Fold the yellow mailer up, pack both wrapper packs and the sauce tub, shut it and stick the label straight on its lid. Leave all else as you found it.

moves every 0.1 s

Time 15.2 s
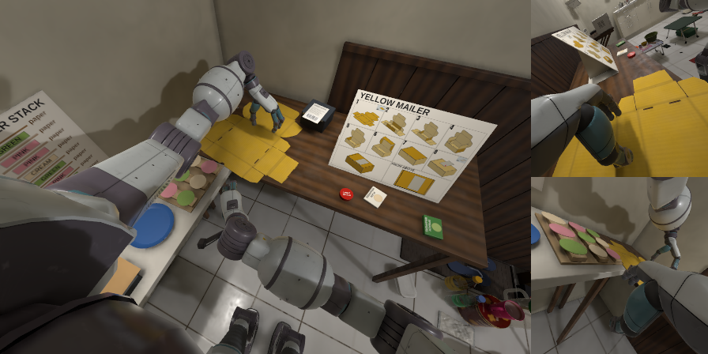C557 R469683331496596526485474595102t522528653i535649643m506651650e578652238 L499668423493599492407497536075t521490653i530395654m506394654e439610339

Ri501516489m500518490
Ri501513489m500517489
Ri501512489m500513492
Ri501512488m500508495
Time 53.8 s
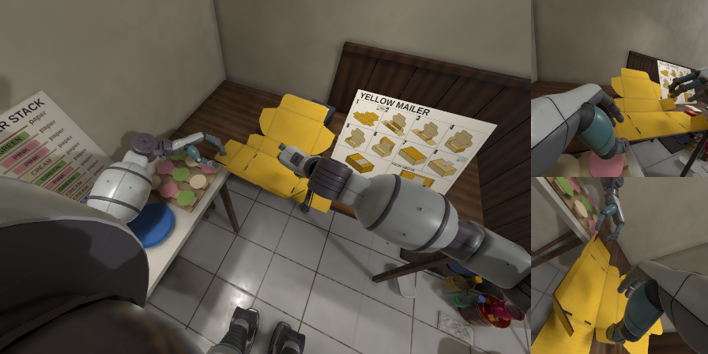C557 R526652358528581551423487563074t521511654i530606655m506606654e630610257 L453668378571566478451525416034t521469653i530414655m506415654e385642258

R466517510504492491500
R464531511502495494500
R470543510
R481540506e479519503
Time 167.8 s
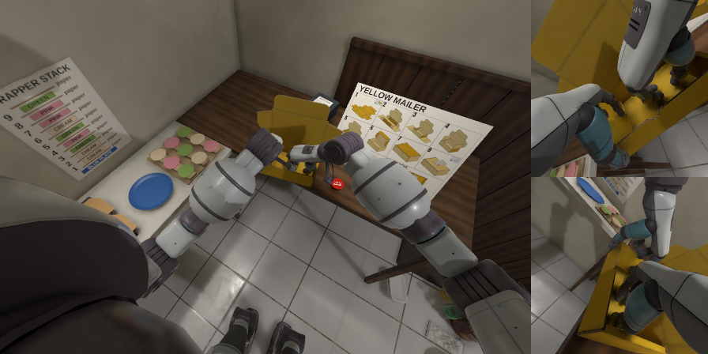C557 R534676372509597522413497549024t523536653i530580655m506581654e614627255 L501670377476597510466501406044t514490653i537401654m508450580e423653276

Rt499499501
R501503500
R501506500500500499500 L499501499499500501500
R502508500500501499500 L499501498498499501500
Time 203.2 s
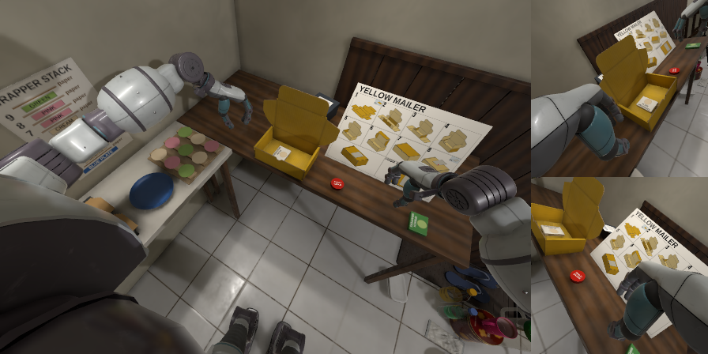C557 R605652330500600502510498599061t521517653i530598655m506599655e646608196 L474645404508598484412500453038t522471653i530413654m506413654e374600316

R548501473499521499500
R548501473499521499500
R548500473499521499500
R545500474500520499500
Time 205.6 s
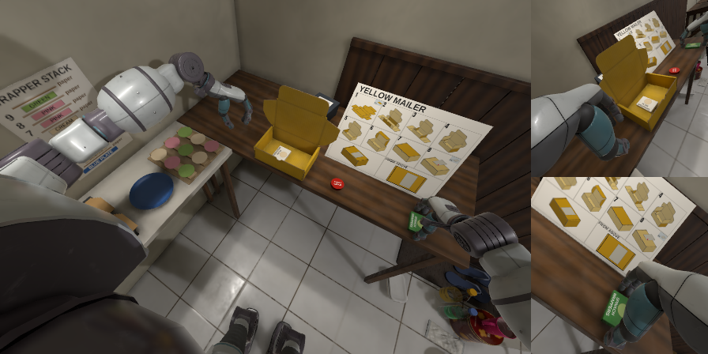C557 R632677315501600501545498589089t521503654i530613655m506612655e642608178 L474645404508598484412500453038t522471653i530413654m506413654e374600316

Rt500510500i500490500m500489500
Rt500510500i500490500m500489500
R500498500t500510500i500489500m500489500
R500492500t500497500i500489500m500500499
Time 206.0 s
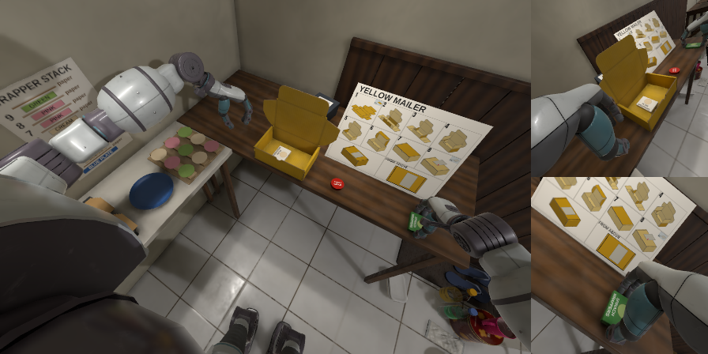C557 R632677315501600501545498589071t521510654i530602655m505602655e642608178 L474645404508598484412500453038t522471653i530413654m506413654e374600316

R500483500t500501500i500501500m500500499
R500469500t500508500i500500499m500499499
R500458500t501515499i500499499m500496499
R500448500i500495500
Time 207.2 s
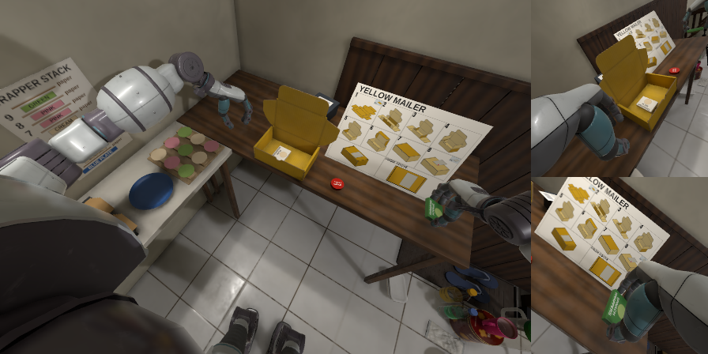C557 R629652316501600502542498591067t521513653i530603655m505598654e650596179 L473645403508598484412500453038t522471653i530413654m506413654e374600316

R454500524500484500500
R448500527500482500500
R447500527500481500500
R448499527500481501500
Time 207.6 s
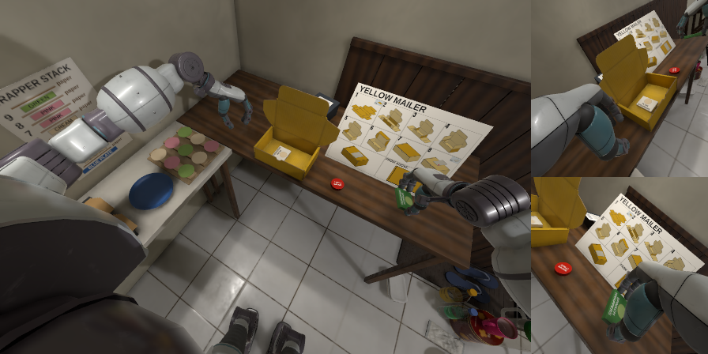C557 R608652327501600502518498598067t521513653i530603655m505598654e646606191 L474645403508598484412499453038t522471653i530413654m506413654e374600316

R449499528500481501500
R449500528500481501500
R450500529500481501500
R452500529500481501500
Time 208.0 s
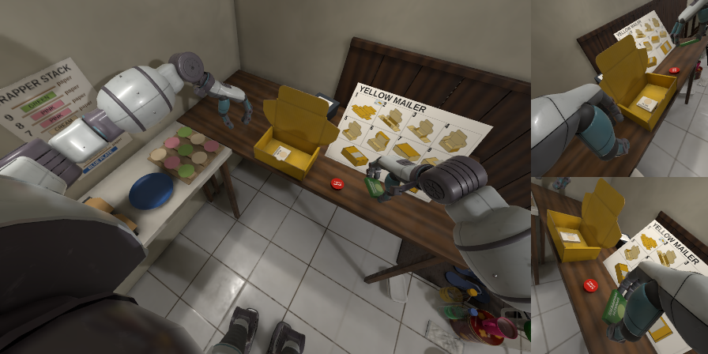C557 R588652338501600501491499600067t521513653i530603655m505598654e641615207 L474645403508598484412499453038t522471653i530413654m506413654e374600316

R455499528500480501500
R458500525500480501500
R463500523500480501500
R466500522500480501500
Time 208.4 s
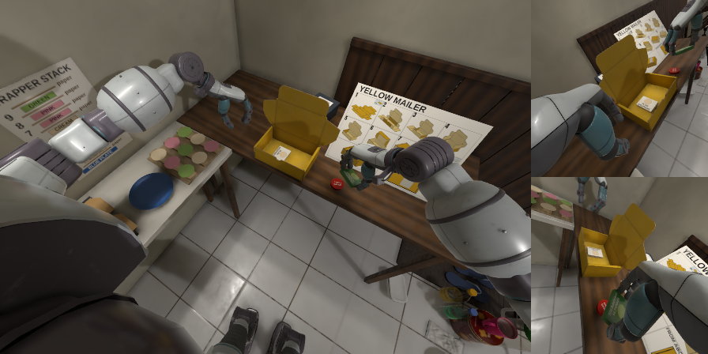C557 R572652348500600501464499593067t521513653i530603655m505598654e636618224 L474645403508598484412499453038t522471653i530413654m506413654e374600316

R468499521500480501500
R468500520500480501500
R468500520500480501500
R468500520500480501500m501497499
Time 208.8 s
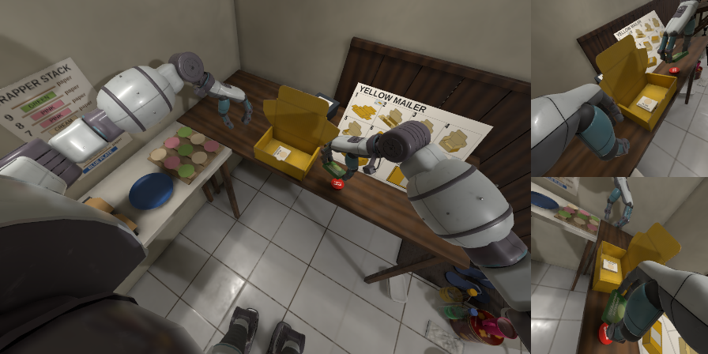C557 R559652357500600501439499579067t521513653i530603655m505598654e632619238 L474645403508598484412499453038t522471653i530413654m506413654e374600316

R466499521500480501500
R463500523500480501500
R459499526500482500500
R454500528500484500500
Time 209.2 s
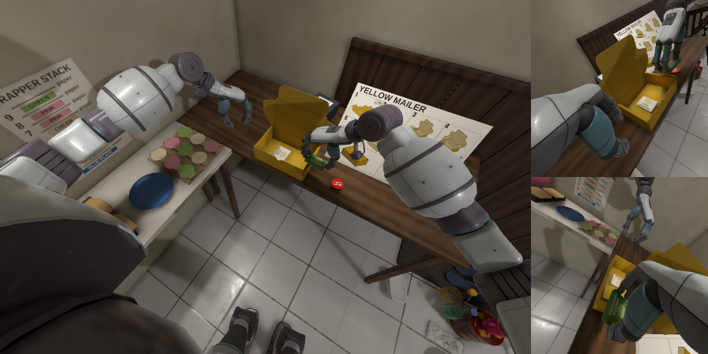C557 R543652366499600500420499561067t521513653i530603655m506598654e624618255 L473645403508598484412499453038t522471653i530413654m506413654e374600316

R452500530500488500500
R452502532500493501500
R454505534
R457510537501499500500
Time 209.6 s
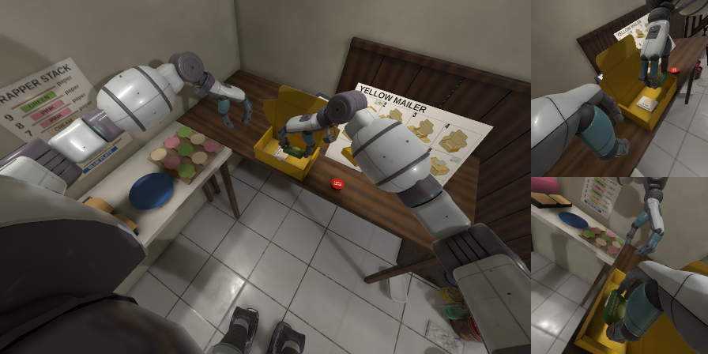C557 R524653379498600500415499553067t521513653i530603655m506598654e610618272 L474645403508598484412499453038t522471653i530413654m506413654e374600316

R466519535
R478528530
R490534520
R498535511
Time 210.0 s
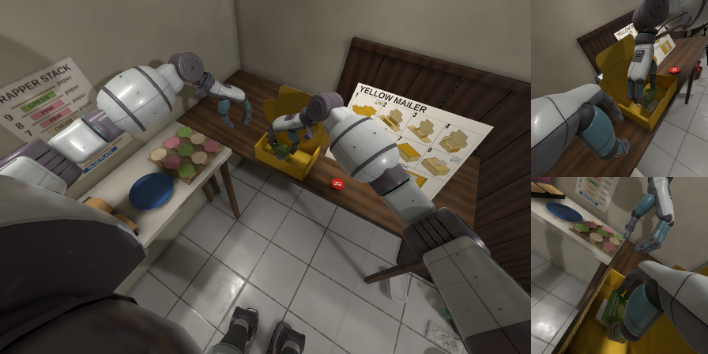C557 R516664390499600500415499552067t521513653i530603655m506598654e597619282 L474645403508598484412500453038t522471653i530413654m506413654e374600316

R502530505
R503524501
R501514500e500502497
Rt500512498i500493499m500494500
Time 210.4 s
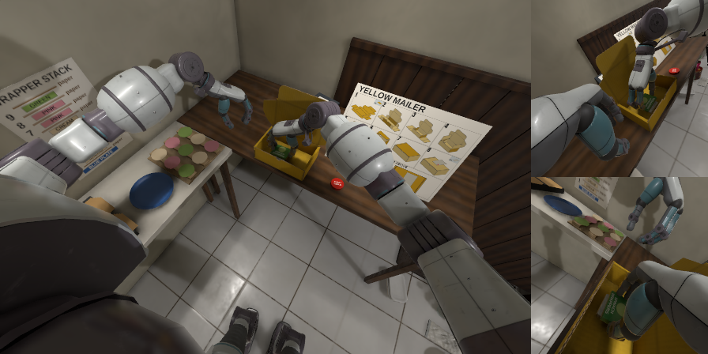C557 R516671392498600502415497552060t522516653i529597655m506598653e594621282 L474645404508598484412500453038t522471653i530413654m506413654e374600317

R502510499t500512499
Rm500494501
hold
R502509499
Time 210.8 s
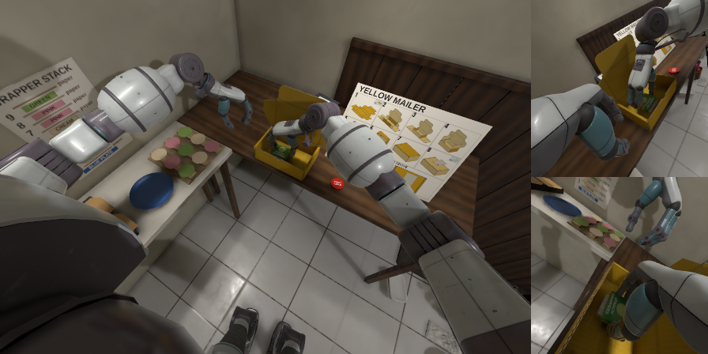C557 R516671392497600503415496553060t522516653i529596654m506597653e595621281 L474645404508598484412500453038t522471653i530413654m506413654e374600316

R503505499
R503502499
hold
R502502500
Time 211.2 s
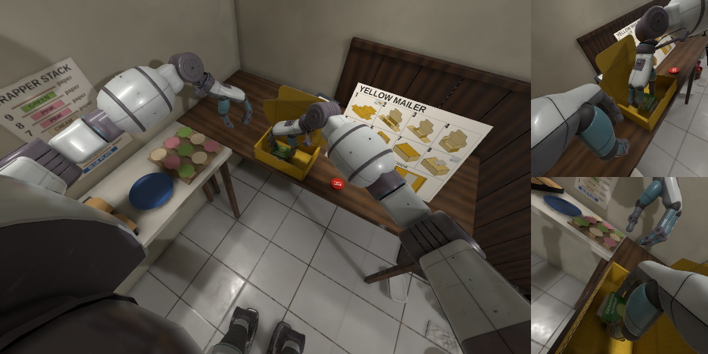C557 R516670391498600502415497553059t522516653i529597655m506596654e595621281 L474645403508598484412500453038t522471653i530413654m506413654e374600316

hold
hold
R500500500500500500500
Rt500510499i500493500m500494500
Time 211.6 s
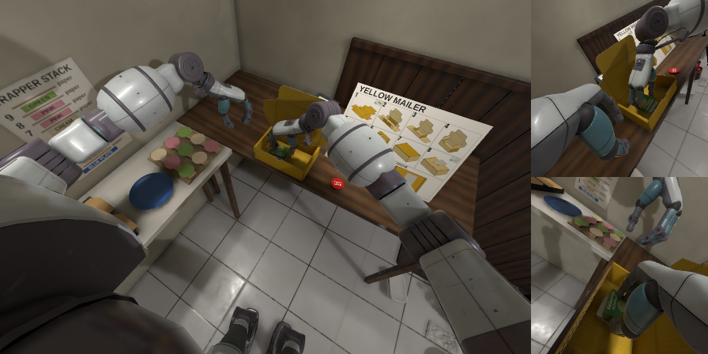C557 R516670391498600502415497552046t522526653i529591654m506592654e595621281 L474645403508598484412500453038t522471653i530413654m506413654e374600316

Rt500509499i500493500m500494500
Rt500508499i500493500m500494500
Rt501508499i500493499m500495500
Rt501507499i500493499m500495500
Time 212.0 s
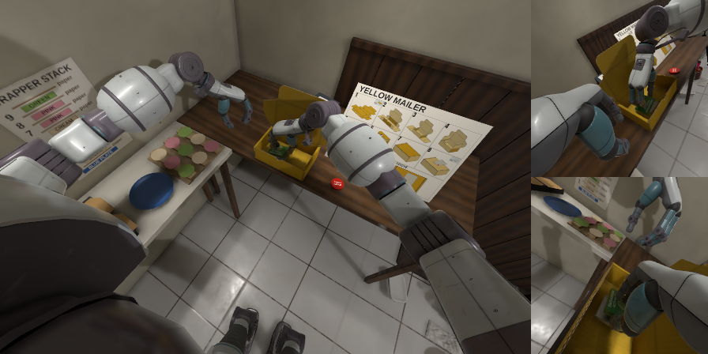C557 R516669392498600502415497552034t522531652i529585654m506586654e595621281 L474645404508598484412500453038t522471653i530413654m506413654e374600316

hold
R501503500t500499500i500502500m500502500
Rt500488501i501515501m500513501
Rt499480501i501522501m500518501
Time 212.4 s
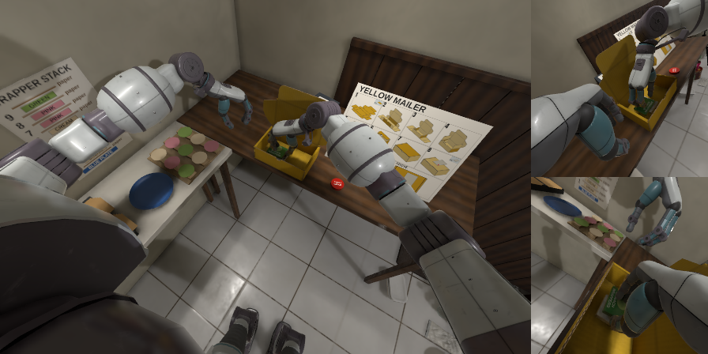C557 R516670392498600502415497552045t522526653i530591654m506592654e595621281 L474645403508598484412500453038t522471653i530413654m506413654e374600316

Rt499481501i501521501m500519500
Ri500511500m500514499
Ri500503500m500506500
Rm500501500
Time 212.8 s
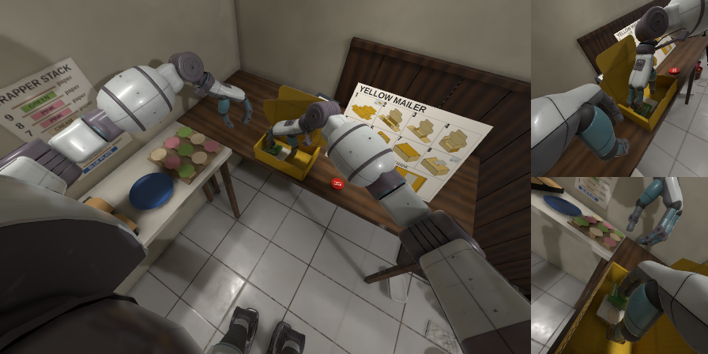C557 R516670391498600502415497553076t521510654i530606655m506608654e595621281 L474645403508598484412500453038t522471653i530413654m506413654e374600316

Rm500498500
Rm500498500
R500498500
R501488500499500499500
R502475498
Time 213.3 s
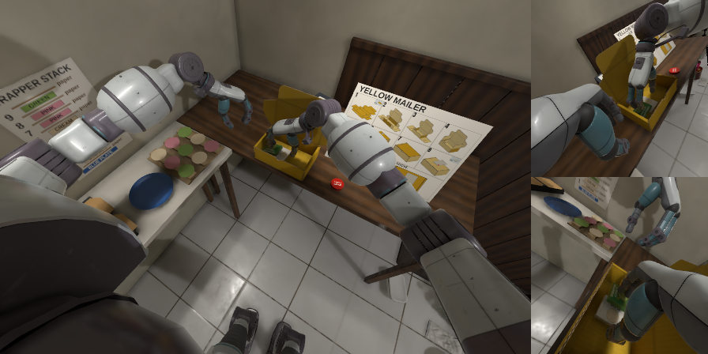C557 R516667391499600501415498553075t521510654i530606655m506606654e595620281 L474645403508598484412500453038t522471653i530413654m506413654e374600316

R505462490
R510460479
R521468467
R531481459499501501500
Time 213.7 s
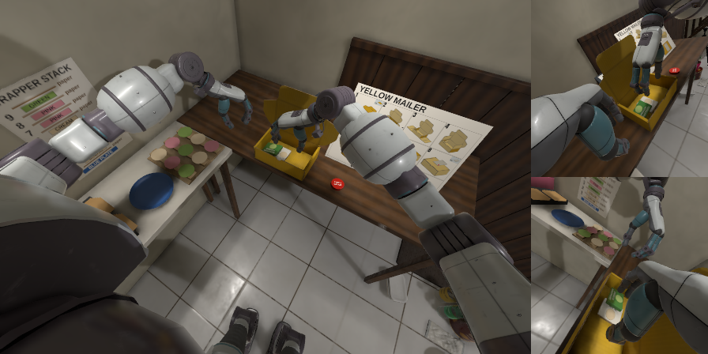C557 R522653382499600502415499553075t521510654i530606655m506606654e604617278 L474645404508598484412500453038t522471653i530413654m506413654e374600316

R540493457499503501500
R543497463499507500500
R536499474499513500500
R527501484499518500500
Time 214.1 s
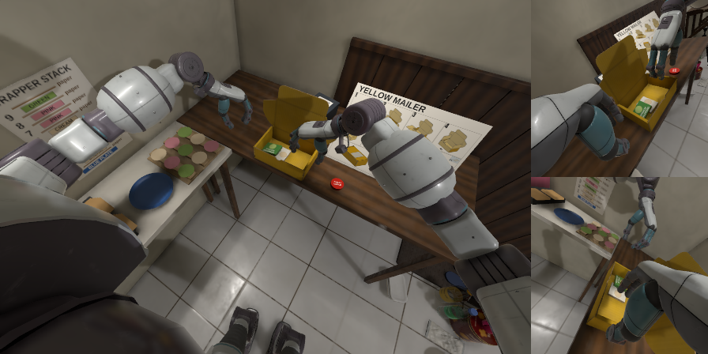C557 R537651369499600502423498563075t521510654i530606655m506606654e618619262 L473644404508598484412500453038t522471653i530413654m506413654e374600316

R518502490499520500500
R515501494499521500500
R512500495500521500500
R512501495500521500500
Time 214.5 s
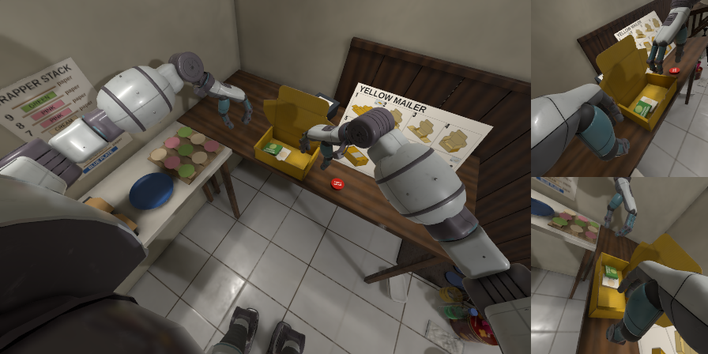C557 R543652366499600501444498583075t521510654i530606655m506606654e621622253 L474645403508598484412500453038t522471653i530413654m506413654e374600316

R512501495500521499500
R513501495500521499500
R514501494500521499500
R516501492500521499500
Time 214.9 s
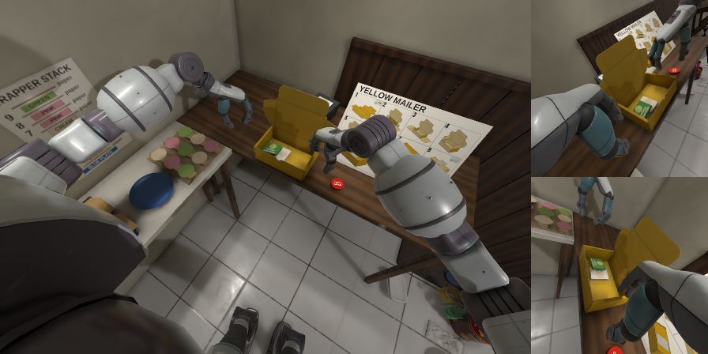C557 R549652364499600501471499596075t521510654i530606655m506606654e620626247 L474645403508598484412500453038t522471653i530413654m506413654e374600316

R518501492501521499500
R518501491501521499500
R519501491500521499500
R518501491500521499500
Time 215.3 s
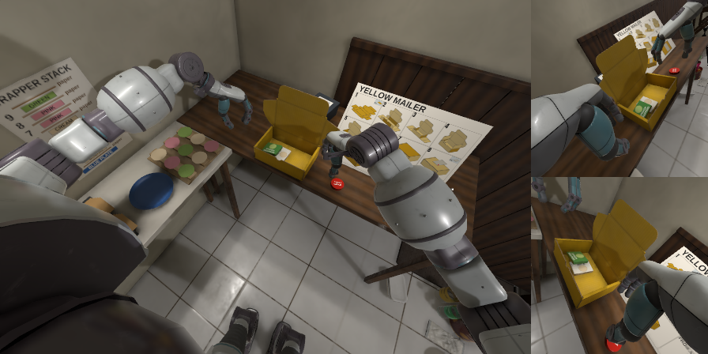C557 R556652361499600502500498600075t521510654i530606655m506606654e618631242 L474645403508598484412500453038t522471653i530413654m506413654e374600316

R518502491500521499500
R518501491500521499500e494507494
R518501491499521499500
R518500491499521499500
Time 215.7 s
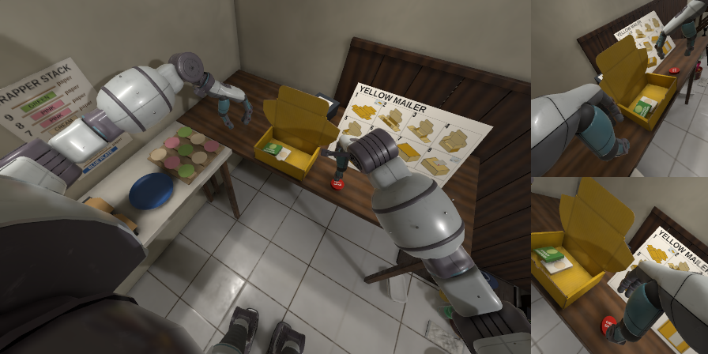C557 R564652357500600502529498596075t521510654i530606655m506606654e615634238 L474645403508598484412500453038t522471653i530413654m506413654e374600316

R517501491499521499500
R516501492500520499500
R510501495500513499500
hold
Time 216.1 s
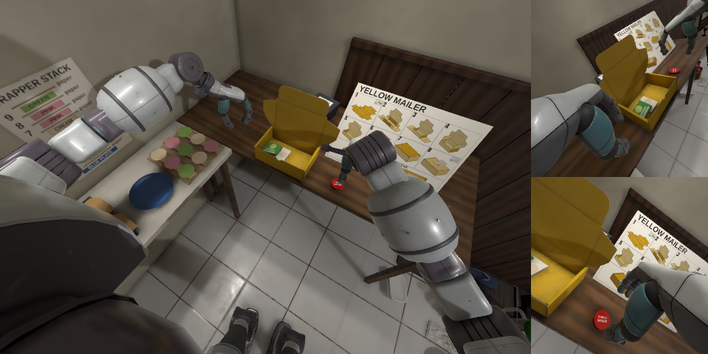C557 R569652355500600502550498587075t521510654i530606655m506606654e612637236 L474645403508598484412500453038t522471653i530413654m506413654e374600316

hold
hold
hold
R500524502i500498500m500498500
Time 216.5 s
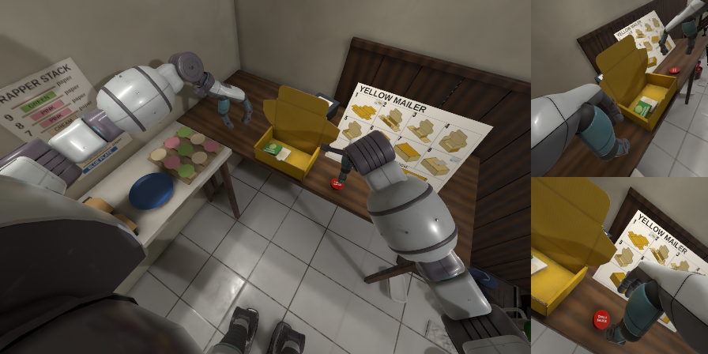C557 R569652355501600502550498587075t521510654i530606655m506606654e611637236 L474645403508598484412500453038t522471653i530413654m506413654e374600316

R499546504t501500500i500499500m500499500e495507488
R499557502t501505500i500497500m500498500
R500546502t500502500i500499500
R500535500t500502500i500497500m500498500
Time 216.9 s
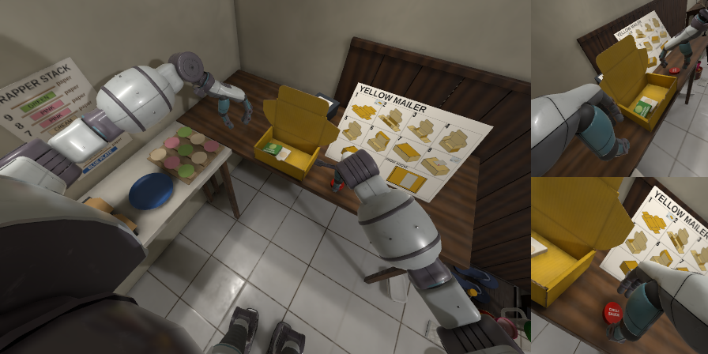C557 R569672356501600501550499587070t521513654i530603655m506604654e609640231 L473644403508598484412500453038t522471653i530413654m506413654e374600316

R500524500t500499500i500501500m499500500
R500512500m500501500
R499505500m500501500
hold
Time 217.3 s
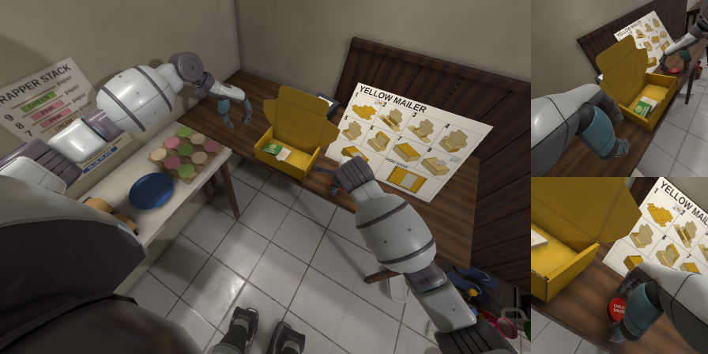C557 R569677356501600502550498587071t521512654i530604655m506604654e608641229 L473644403508598484412500453038t522471653i530413654m506413654e374600316

hold
R500500500
R500501500t500502500i500497500m500497500
R500502500t500506500i500493500m500493500
R500502500t500509500i500490500m500490500
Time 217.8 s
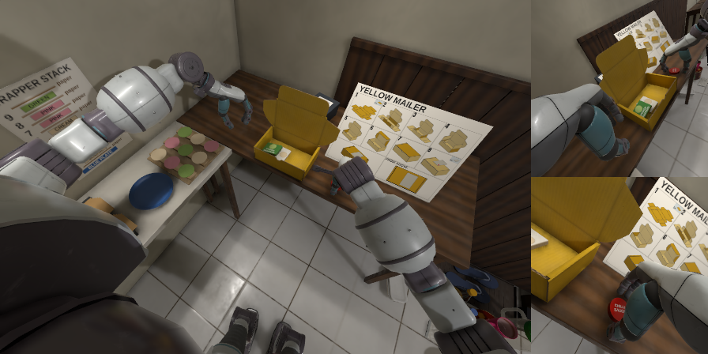C557 R569677356501600502550498587065t521514654i530599655m506600655e608641229 L474645403508598484412500453038t522471653i530413654m506413654e374600316

R500502500t500511500i500489500m500489500
Rt500510500i500489500m500489500
Rt500510500i500489500m500489500
R501498501t500511500i500495500m500494500
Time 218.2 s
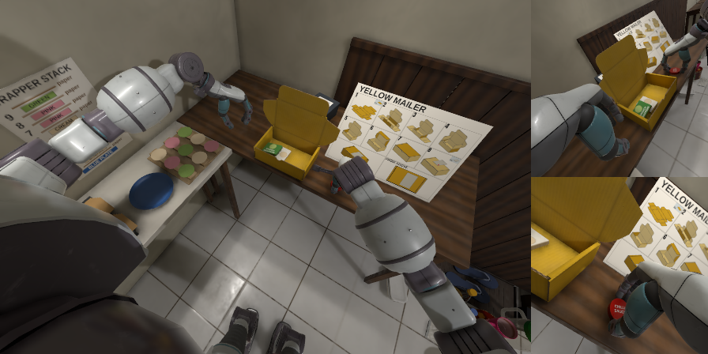C557 R569677356500600501550499587044t521522654i530586655m506586655e608641230 L474645403508598484412500453038t522471653i530413654m506413654e374600316

R501490501t500507500i500494500m500495500
R501477501t500503499i500497499m500499499e506494507
R500463500t501506498i500493498m500497498
R500453500t501512497i499492498m500496498
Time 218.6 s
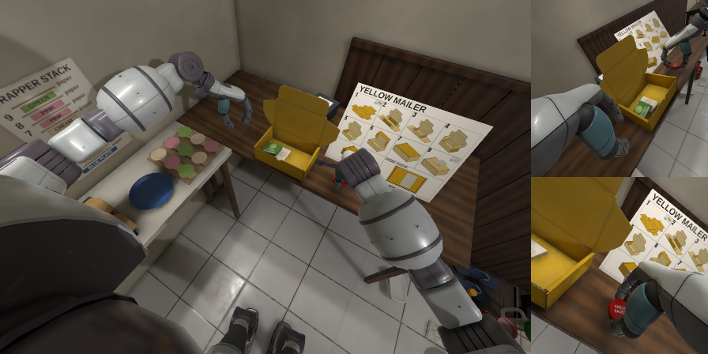C557 R569666356501600502550498587042t521522654i530585654m506586654e609640232 L474644403508598484412500453038t522471653i530413654m506413654e374600316

R499448500t501513498
R500455501t501514498i500492498m500495499
R500476500
R500494500
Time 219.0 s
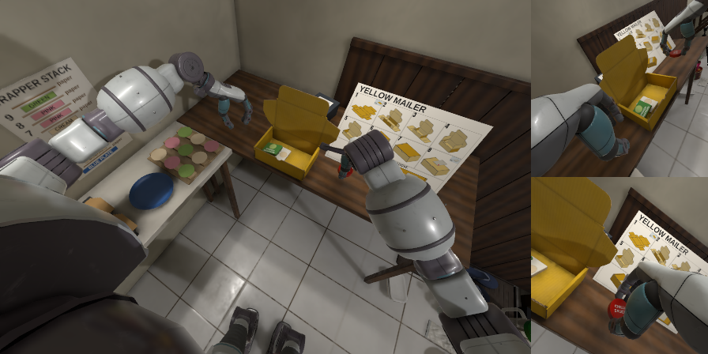C557 R569653356501600502550498587041t521523653i530585654m505585654e611637237 L474645403508598484412500453038t522471653i530413654m506413654e374600316

hold
hold
R478500506e488502516
R455500514499501500500e473506529
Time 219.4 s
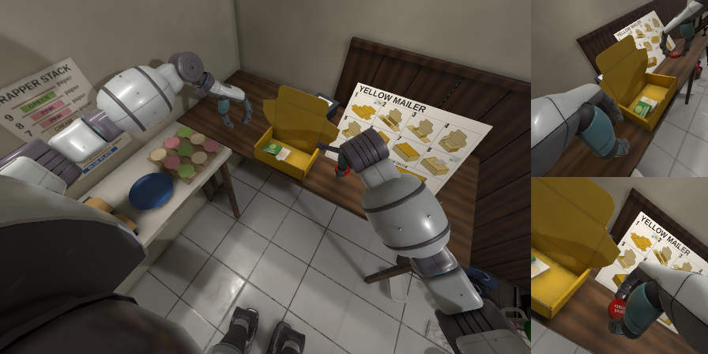C557 R563652357501600502550498587041t521523653i530585654m505585654e609638239 L473644403508598484412500453038t522471653i530413654m506413654e373600316

R442499522500502500500e460507540
R444498527500502499500e458505540
R447500529500502499500e458503540
R450502530e459500538
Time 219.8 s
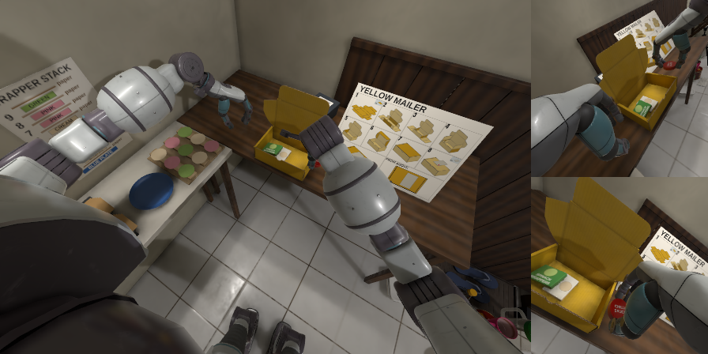C557 R542652368502600501553498585041t521523653i530585654m505585654e593640255 L474645403508598484412500453038t522471653i530413654m506413654e374600316

R456512533e462499532
R464523533e467499523
R479534525e479502510
R492538515e491504498
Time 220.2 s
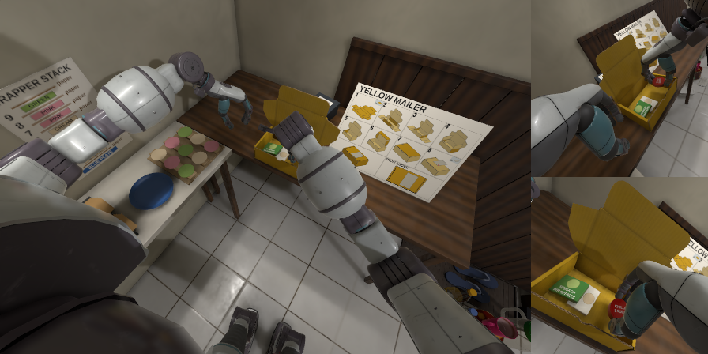C557 R530662379502600500553499585041t521523653i530585654m505585654e580639265 L474645403508598484412500453038t522471653i530413654m506413654e374600316

R501540507501500501500e498506491
R504536503
R503529501
R501520499
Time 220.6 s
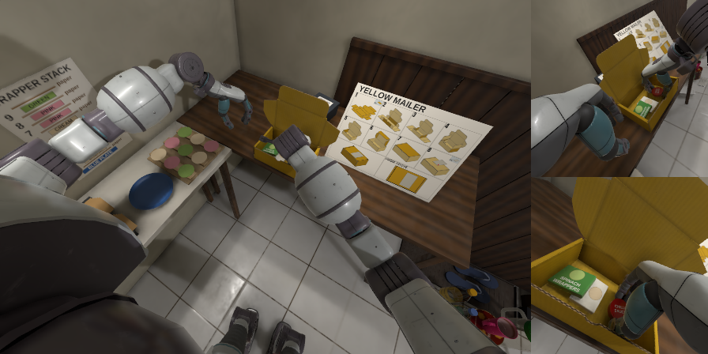C557 R530675381501600501553499585041t521523653i530585654m505585654e578641263 L473645403508598484412500453038t522471653i530413654m506413654e374600316

R500510499
hold
hold
R501501500
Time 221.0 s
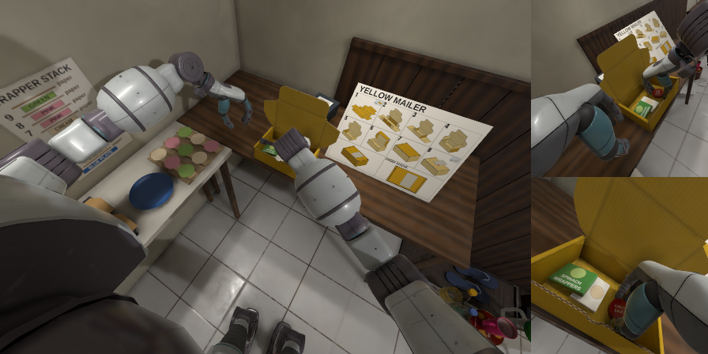C557 R530676381501600501553499585041t522523653i530585654m505585654e578642262 L474645403508598484412500453038t522471653i530413654m506413654e374600316

hold
Rt500507499i499496499m500498499
Rt500501500i500500501m500501500
Rt500499500i500501500
hold
Rt500499500i500501499m500501500
Rt500498500
Rt500496500i500503500m500504500
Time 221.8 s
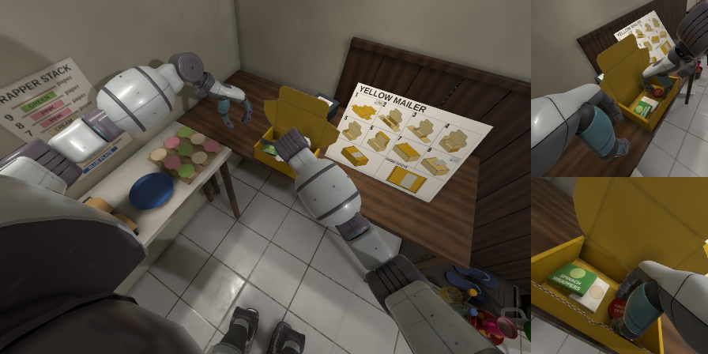C557 R530676381501600501553498585045t522522653i530587654m505587654e578642262 L474645403508598484412500453038t522471653i530413654m506413654e374600316

Rt500495500i500503500m500504500
Rt499494500m500502500
Ri500501500
hold
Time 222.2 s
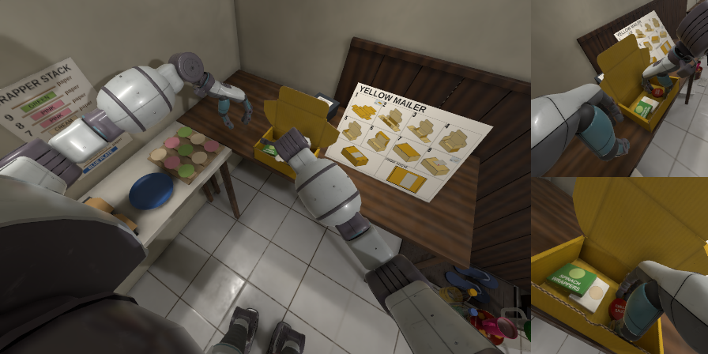C557 R530676381501600501553499585052t521518653i531590654m505590654e578642262 L474645403508598484412500453038t522471653i530413654m506413654e374600316

hold
R500495500
R500485500
R499476501t500499500
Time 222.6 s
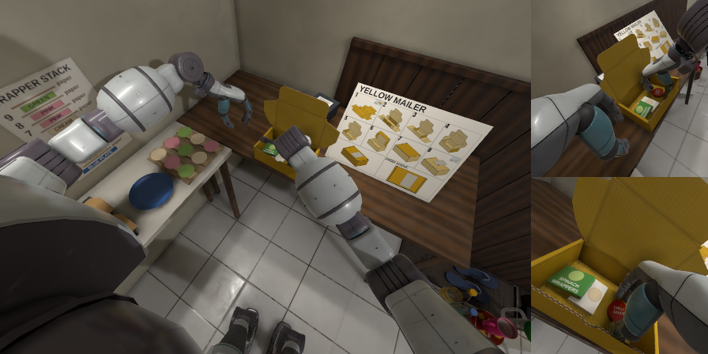C557 R530672381501600501553498585053t521516653i531590654m505590654e578642262 L474645403508598484412500453038t522471653i530413654m506413654e374600316

R497473501t500502500i500502500m500502500
R492476504t500505500m500503500e496493513
R484481509t500506500e490492518
R483487511t500505500i499501500
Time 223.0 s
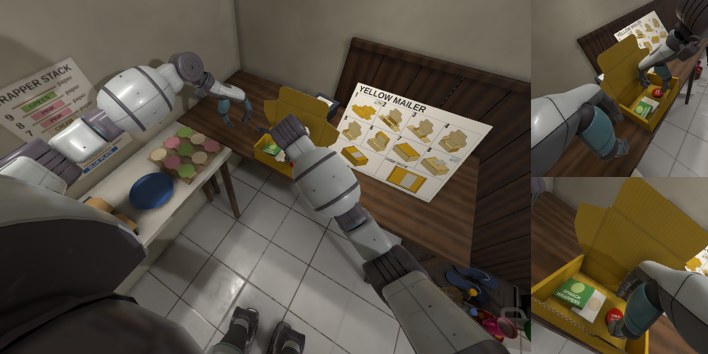C557 R526664384501600502553498585051t521521653i531592654m505593654e577639267 L474645404508598484412500453038t522471653i530413654m506413654e374600316

hold
Rm501500500
hold
hold
